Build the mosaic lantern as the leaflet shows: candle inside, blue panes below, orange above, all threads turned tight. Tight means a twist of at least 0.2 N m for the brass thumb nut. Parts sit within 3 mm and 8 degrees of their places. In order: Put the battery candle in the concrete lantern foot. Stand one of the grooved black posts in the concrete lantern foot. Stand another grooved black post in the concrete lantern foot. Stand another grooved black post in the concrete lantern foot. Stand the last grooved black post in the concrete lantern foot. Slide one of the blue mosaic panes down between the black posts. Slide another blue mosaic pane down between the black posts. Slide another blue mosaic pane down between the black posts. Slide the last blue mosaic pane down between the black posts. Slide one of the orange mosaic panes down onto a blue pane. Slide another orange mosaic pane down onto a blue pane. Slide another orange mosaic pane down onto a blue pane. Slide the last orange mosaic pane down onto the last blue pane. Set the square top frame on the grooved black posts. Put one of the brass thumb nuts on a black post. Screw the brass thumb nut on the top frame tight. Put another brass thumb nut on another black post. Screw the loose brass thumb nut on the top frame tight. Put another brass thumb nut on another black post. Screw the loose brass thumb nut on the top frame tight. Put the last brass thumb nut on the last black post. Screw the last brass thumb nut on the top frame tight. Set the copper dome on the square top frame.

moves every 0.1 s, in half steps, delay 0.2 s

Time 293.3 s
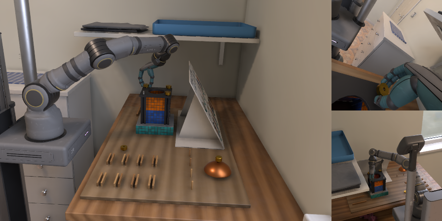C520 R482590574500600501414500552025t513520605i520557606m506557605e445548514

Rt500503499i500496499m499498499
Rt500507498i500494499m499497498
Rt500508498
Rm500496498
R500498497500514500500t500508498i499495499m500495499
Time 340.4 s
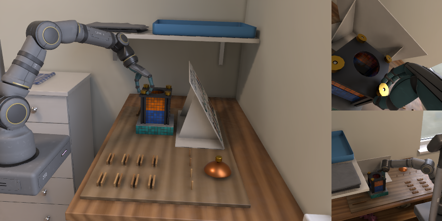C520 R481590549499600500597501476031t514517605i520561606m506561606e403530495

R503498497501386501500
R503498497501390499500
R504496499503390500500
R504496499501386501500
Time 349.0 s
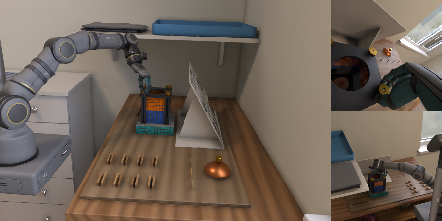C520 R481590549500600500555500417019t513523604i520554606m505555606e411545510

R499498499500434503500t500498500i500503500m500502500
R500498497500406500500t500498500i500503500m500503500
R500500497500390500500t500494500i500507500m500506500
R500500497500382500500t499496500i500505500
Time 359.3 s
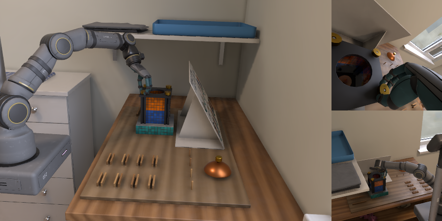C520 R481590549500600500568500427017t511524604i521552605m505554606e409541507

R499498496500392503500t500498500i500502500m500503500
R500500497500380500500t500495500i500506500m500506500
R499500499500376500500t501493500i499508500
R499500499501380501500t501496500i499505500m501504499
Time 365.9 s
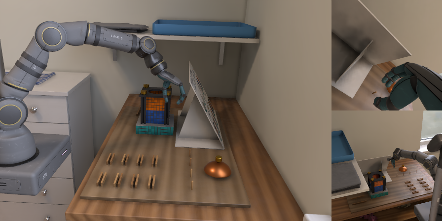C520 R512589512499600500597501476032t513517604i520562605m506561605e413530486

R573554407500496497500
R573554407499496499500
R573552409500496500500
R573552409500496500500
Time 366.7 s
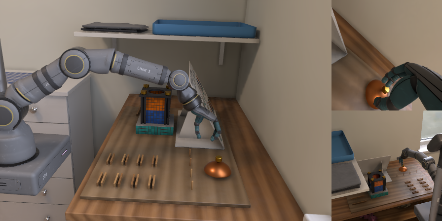C520 R540609478499600500598501481032t513517604i520562605m506561605e435548474

R525516469
R510506487499498499500
hold
hold
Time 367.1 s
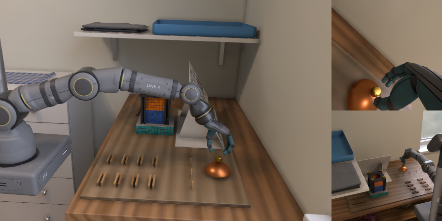C520 R548615469499600500598501482032t513517604i520562605m506561605e443562468

hold
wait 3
R499498501
hold
hold
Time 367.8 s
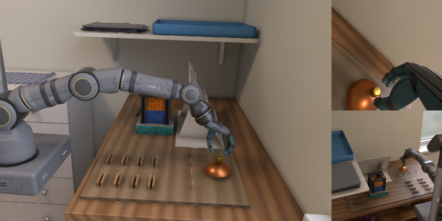C520 R548615469500600500598500483032t513517604i520562605m506561605e443562468

hold
R503516500
R506530500t500502500i500497500m500497500
R506538500t500504500i500495500m500495500
R503532500t500504500
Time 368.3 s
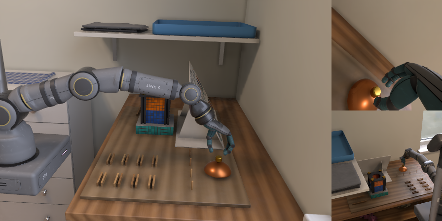C520 R548615469500600500598500483032t513517604i520562605m506561605e443563468

R500518500t500504500i500495500m500495500
Rt500503500i500495500m500495500
Rt500503500i500495500m500495500
Rt500503500i500495500m500495500
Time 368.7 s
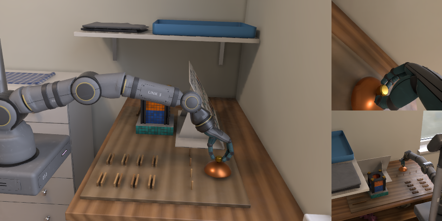C520 R548622469500600499598500483023t513521604i520557605m506556605e444566469

Rt500504500i500495500m499500500
Rt500499500i500498500m500499500
Rt500504499m500497499
Rt501508498i499497498m500495498
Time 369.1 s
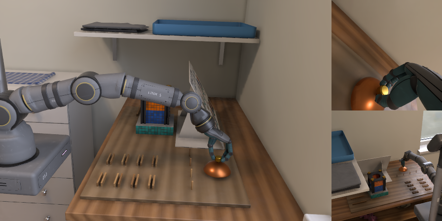C520 R548622469500600499598500483017t513522604i520552606m506553606e444566469

hold
R499496499t501509498i499496498m500495498
R497474500i499496499
R489444503
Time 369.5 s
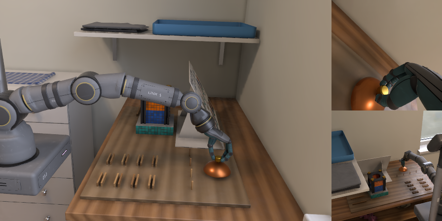C520 R548622469500600499598500483016t513523604i520551605m506552605e444566469

R475412511501498499500
R456394518501494499500
R439390527500492500500t500510498
R425396533500492500500t501511497i499495499m499495498
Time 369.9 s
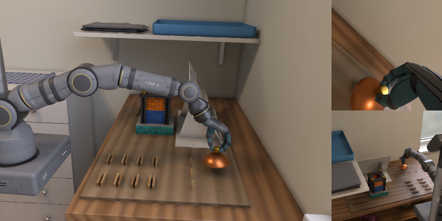C520 R546611470500600500599500483016t513523604i520551605m506552605e442559469

R419406541500490503500m499494498
R418414551501490501500t501511497
R424424568500488503500
R429434585500486500500
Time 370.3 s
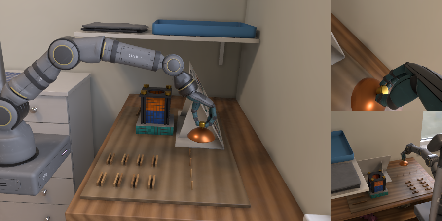C520 R532592477500600500599500489015t513524604i520551606m505552605e429540470

R436446598499486501500
R441456605501486501500
R446462610500484503500
R451468615500484500500
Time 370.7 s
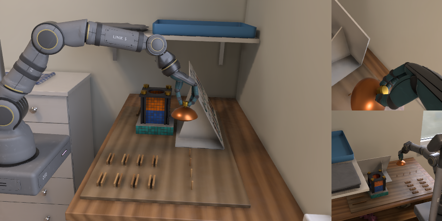C520 R519581493501600499600499498015t513524604i520551606m505552606e417530473

R455472619500484500500
R456476620500486500500
R459478620501486501500
R461480619501484501500
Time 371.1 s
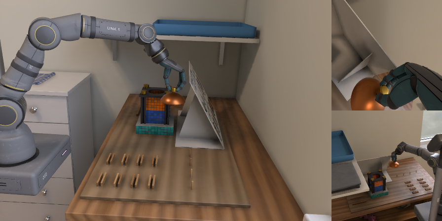C520 R510575515500600500600500508015t513524604i520551606m505552606e412528478

R461482619501484501500
R459484620500484500500
R459490620500486500500
R461498616500486500500
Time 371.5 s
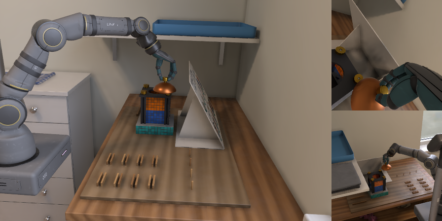C520 R502572538500600500598501518015t513524604i520551606m505552606e412529485

R469510593500488500500
R477518565500490500500
R487514533t500511497
hold
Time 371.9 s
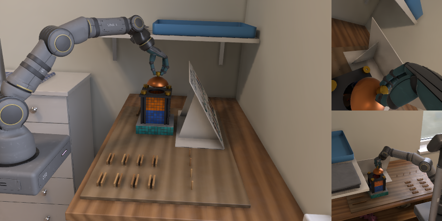C520 R495572558500600499597501526015t513524604i520551606m505552606e415535494

R500500500
hold
hold
hold
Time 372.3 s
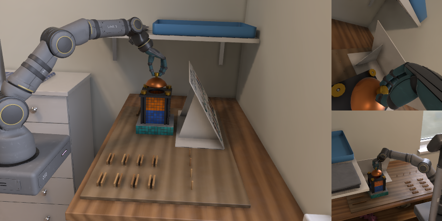C520 R494574561500600499596501527015t512524604i520551606m505552606e415536496

R501498496
R503498494
hold
hold
hold
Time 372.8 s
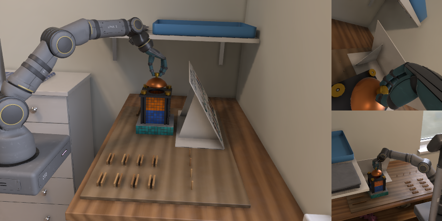C520 R494574561500600499596501527015t512524604i520551606m505552606e415536496

R499508499501500499500
R499516499503500497500
R499520499504500496500
R499518499
R499518499
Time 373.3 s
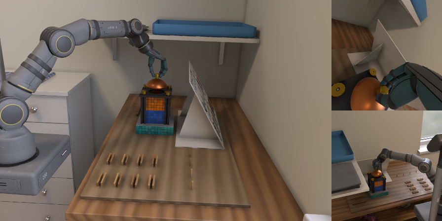C520 R494575561500600500596500528015t512524604i520551606m505552606e414536495

R499518499
R499516499
R500512497
R500508497
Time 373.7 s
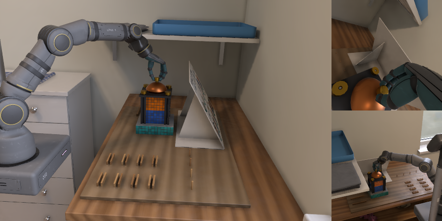C520 R494579561502600501596498527015t512524604i520551606m505552606e413535495

hold
hold
hold
Rt500505499i500497499m500497499
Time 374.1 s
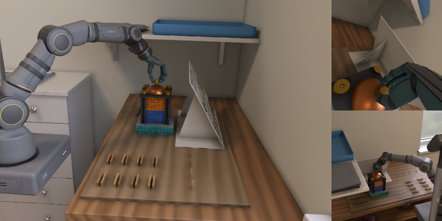C520 R494581561502600501596498527015t512524604i520551606m505552606e413534495

Rt501500500i500499500m500499500
Rt500499500i500501500m500501500
Rt500499500i500502500m500502500
Rt500498500i500503500m500503500
Rt500498500i500503500m500503500
Rt500492500i500510500m500509500
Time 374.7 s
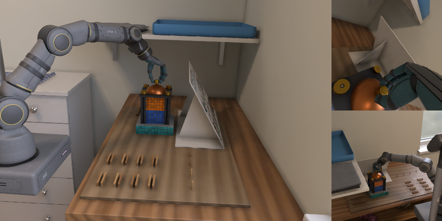C520 R494581561502600501596498527019t512522604i520552606m505553606e413534495

Rt500494500
Rt500497500
hold
Rm500501499
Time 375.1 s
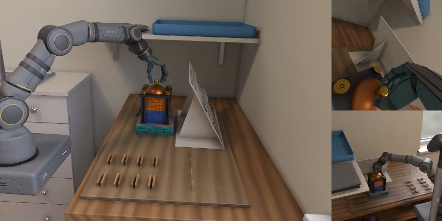C520 R494581561502600501596498527033t512516604i520561606m505561606e413534495

hold
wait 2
R500476497
R499454499t500497500i500502500m500502500
R487430499t500492500i500508500m500508500
